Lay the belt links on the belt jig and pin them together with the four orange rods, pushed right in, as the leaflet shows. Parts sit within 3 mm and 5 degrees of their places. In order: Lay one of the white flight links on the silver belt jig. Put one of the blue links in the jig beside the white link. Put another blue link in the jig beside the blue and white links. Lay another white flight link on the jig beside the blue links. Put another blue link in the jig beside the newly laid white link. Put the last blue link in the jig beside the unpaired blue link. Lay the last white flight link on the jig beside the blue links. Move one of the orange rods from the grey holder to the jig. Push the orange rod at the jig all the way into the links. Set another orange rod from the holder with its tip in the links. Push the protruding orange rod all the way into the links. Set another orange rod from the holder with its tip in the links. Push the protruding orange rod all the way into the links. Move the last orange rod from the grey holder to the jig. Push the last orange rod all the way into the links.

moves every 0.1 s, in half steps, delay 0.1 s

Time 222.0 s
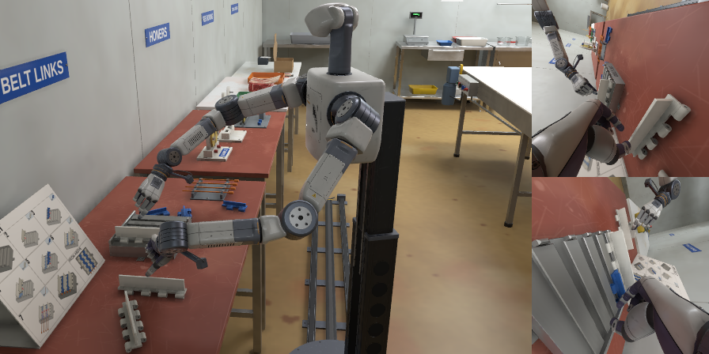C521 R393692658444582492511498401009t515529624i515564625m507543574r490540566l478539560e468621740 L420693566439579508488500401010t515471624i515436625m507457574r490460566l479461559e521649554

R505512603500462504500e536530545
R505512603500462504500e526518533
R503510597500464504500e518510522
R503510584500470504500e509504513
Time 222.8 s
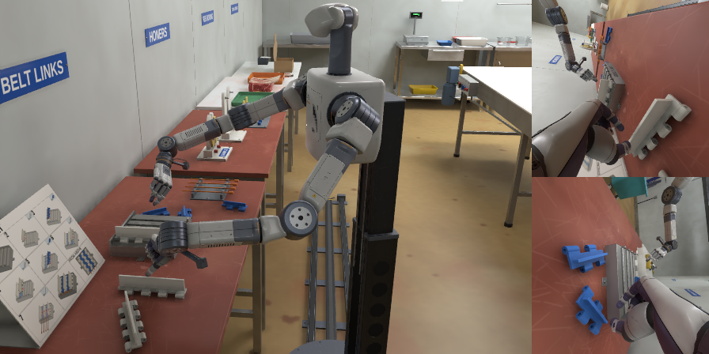C521 R396695693448579467553499415009t515529624i515564625m507543574r490540566l478539560e477629752 L420693566439579507488500401010t515471624i515436625m507457574r490460566l479461559e521649554

hold
hold
R500506500
R500516500
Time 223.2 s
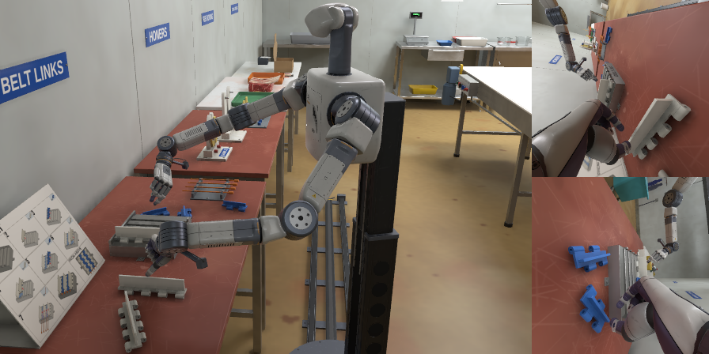C521 R396696694449579467554500416009t515529624i515564625m507543574r490540566l478539560e477630752 L420693566439579507488500401010t515471624i515436625m507457574r490460566l479461559e521649554

R500534500
R500546500
R500542500
R500528500
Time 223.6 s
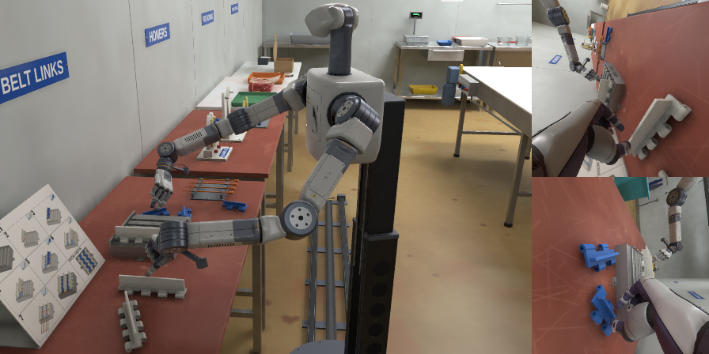C521 R396703695449580467554500416009t515529624i515564625m507543574r490540566l478539560e477632749 L420693566439579507488500401010t515471624i515436625m507457574r490460566l479461559e521649554

R499512502
R502504501
hold
Rt500505500i500496500
